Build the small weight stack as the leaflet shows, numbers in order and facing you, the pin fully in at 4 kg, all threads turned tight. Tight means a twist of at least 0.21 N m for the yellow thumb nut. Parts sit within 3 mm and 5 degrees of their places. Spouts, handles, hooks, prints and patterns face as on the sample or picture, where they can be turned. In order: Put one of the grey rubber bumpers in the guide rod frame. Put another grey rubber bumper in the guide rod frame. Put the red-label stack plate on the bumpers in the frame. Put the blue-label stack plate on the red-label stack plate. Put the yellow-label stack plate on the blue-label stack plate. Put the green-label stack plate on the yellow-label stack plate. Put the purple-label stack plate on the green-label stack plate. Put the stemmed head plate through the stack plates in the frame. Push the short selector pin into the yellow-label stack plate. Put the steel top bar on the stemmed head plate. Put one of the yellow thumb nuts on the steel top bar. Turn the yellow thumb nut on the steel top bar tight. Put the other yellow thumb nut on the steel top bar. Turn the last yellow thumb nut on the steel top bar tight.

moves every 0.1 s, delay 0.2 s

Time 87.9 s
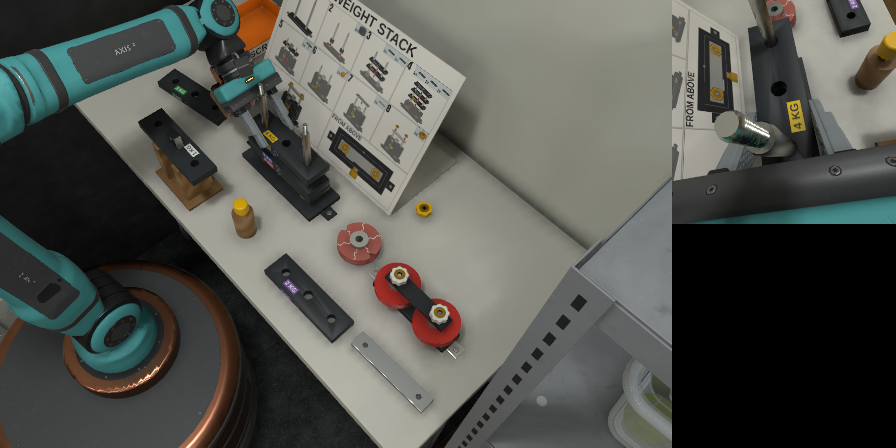C558 R476727434548569446425500434052

R499507500
hold
hold
hold
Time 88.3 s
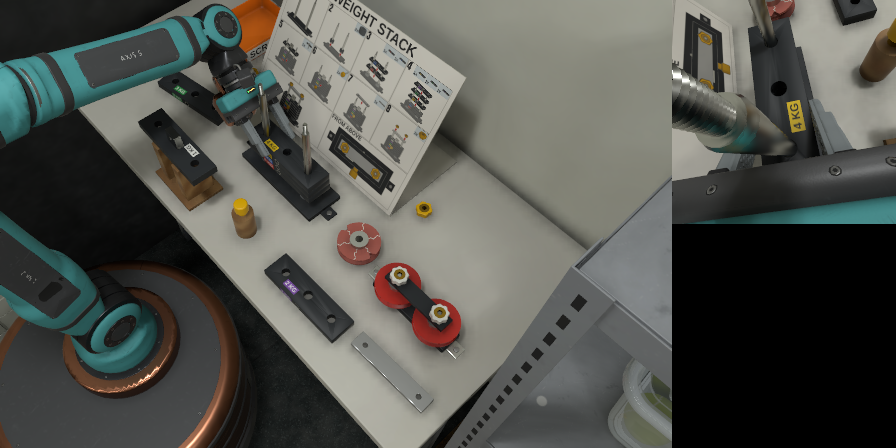C558 R476731434548569446425500434052

hold
hold
R499498500
hold
hold
R498498500499500499520
hold
R499499500
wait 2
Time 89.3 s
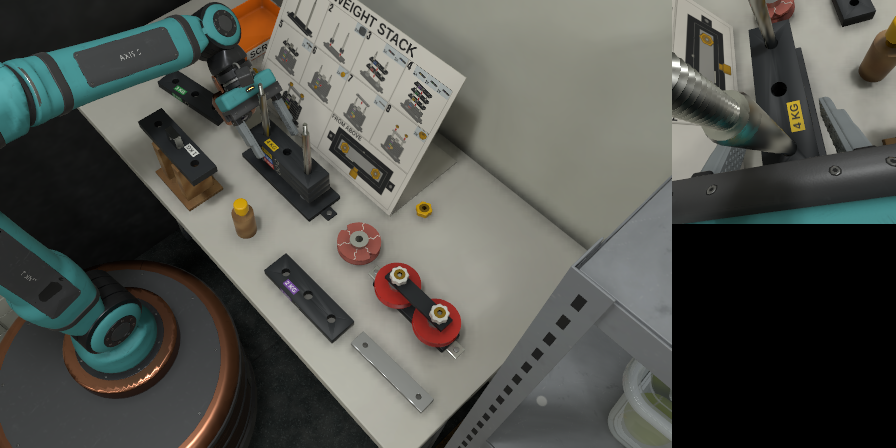C558 R476730434548569446425500434072

R499501499
hold
hold
hold
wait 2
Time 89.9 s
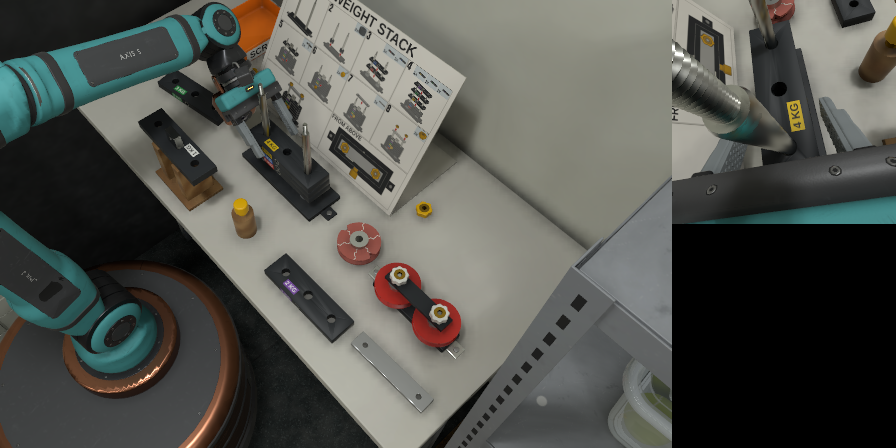C558 R476730434548568445425500434072

R500501499
R500502499
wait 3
R496491503
R491483508500500500504
R481478518502498502500
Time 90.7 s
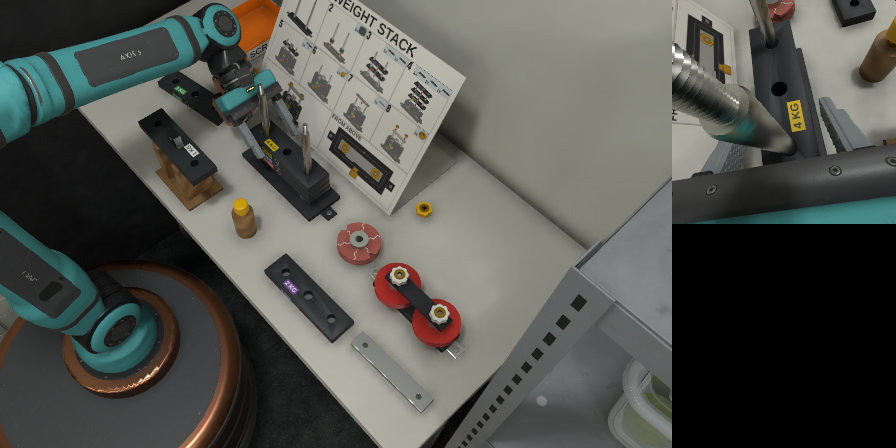C558 R476730434548568445425500434072

R472481526504497504500
R463492535506496506500
R457503540506496507500
R454512544507496508500
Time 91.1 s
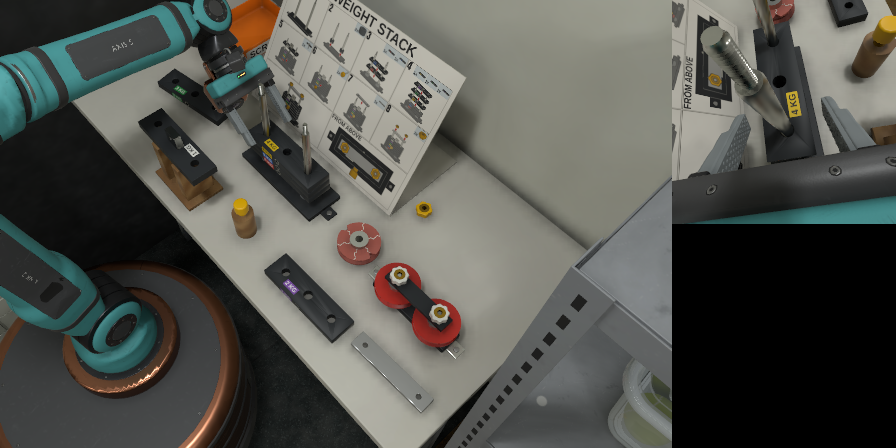C558 R470724440548571448427500432076

R453515545507496508500
R452516545507496507500
R451515545507496507500
R451515545507495507500
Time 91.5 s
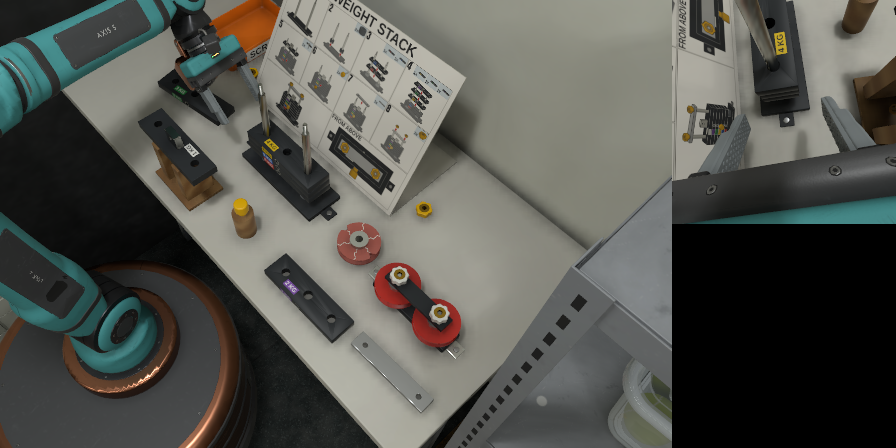C558 R455727455544578456430499429076

R452515545507495507500
R454515543507495507500
R458516540506496507500
R469518529506497506500
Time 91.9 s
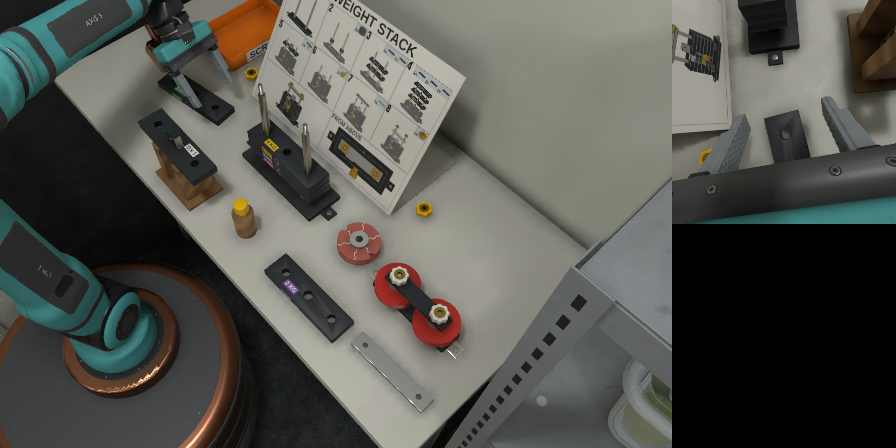C558 R439731470540584464434499425076

R480519518504497505500
R491515507503498503500
hold
R499503500
